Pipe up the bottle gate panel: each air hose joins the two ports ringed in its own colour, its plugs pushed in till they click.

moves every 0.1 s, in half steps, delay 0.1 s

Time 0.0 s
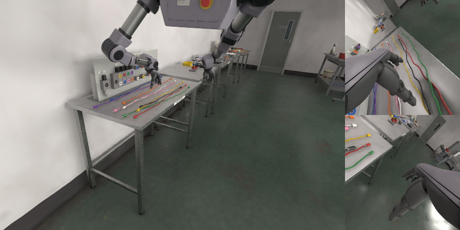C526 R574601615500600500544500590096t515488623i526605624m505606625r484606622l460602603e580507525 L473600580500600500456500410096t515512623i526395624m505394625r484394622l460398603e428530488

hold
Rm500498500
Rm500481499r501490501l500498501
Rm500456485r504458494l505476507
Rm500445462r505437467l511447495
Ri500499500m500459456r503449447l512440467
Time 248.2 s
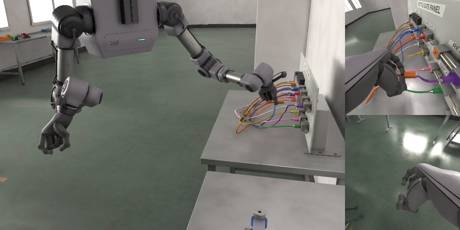C521 R403625494523585452407533513011t515528608i523565609m505543574r489540566l473538560e383607581 L624633626541591495499495400000t515464607i521447609m505455562r488457556l472460550e543592658

L560516560497482496500
L545516534498490498500
L527512515
L513506506
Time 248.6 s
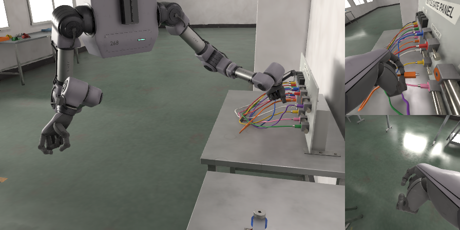C521 R403625494523584452406533513011t515528608i523565609m505543574r489540566l473538560e383607581 L635636637543590498511492401000t515464607i521447609m505455562r488457556l472460550e550585660

hold
hold
hold
hold
L507500497
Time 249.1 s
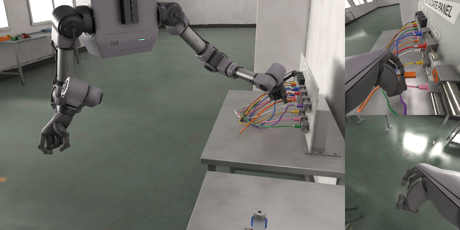C521 R403625494523584452406533513011t515528608i523565609m505543574r489540566l473538560e384607581 L636636638543590498510492401000t515464607i521447609m505455562r488457556l472460550e551586659

L515500493
L524498489
L532498486
L530498488
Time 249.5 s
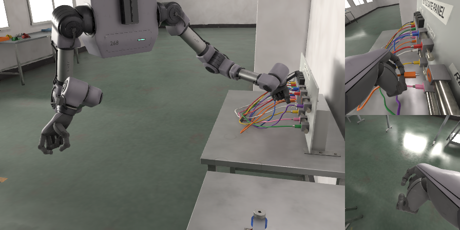C521 R403625494523584452406533513011t515528608i523565609m505543574r489540566l473538560e384607581 L640636636543590498510492401000t515464607i521447609m505455562r488457556l472460550e552586655

L525498491
L515498495
L509496496
L505488495
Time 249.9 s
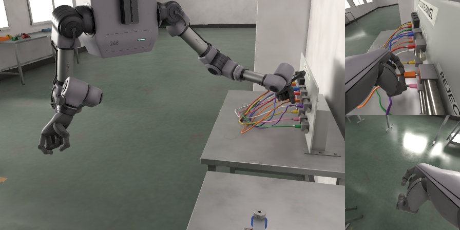C521 R403625494523585452406533513011t515528608i523565609m505543574r489540566l473538560e384607582 L645636635543590498510493401000t515464607i521447609m505455562r488457556l472460550e554587648

L507482493
L507484495
L507490495
hold
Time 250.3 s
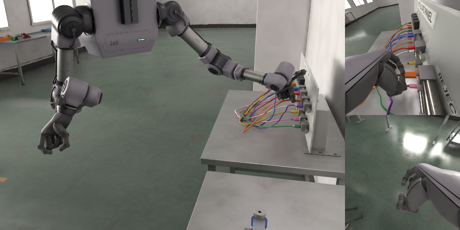C521 R402625494523585452406533513011t515528608i523565609m505543574r489540566l473538560e384607581 L644634634542591498511493401000t515463608i521447610m505455562r488457556l472460550e555587648

hold
L511492494
L517490491
L520488488
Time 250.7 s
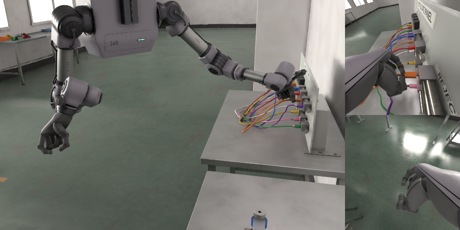C521 R402625494523585452406533513011t515528608i523565609m505543574r489540566l473538560e384607581 L645634634542591498511493401000t515463608i521447610m505455562r488457556l472460550e555586647

L522488486
L526486485499502496500
L530484484
L532482486
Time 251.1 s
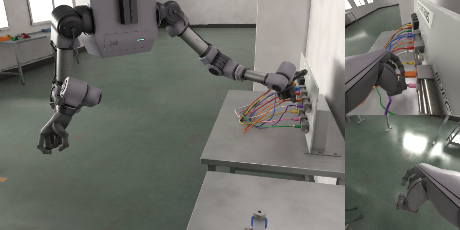C521 R402625495523585452406532513011t515528608i523565609m505543574r489540566l473538560e384607581 L646633633542591498511493401000t515462608i522446610m505455562r488457556l472460550e555586645

L531484484
hold
hold
L521488492
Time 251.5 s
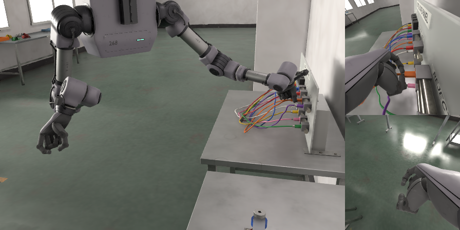C521 R401625495522585452406532513011t515528608i523565609m505543574r489540566l473538560e384607581 L646634633542591499512494401000t515461607i522445609m505455562r488457556l472460550e556586643

L508492498
L498496502
L493500505
L493500503t502490495
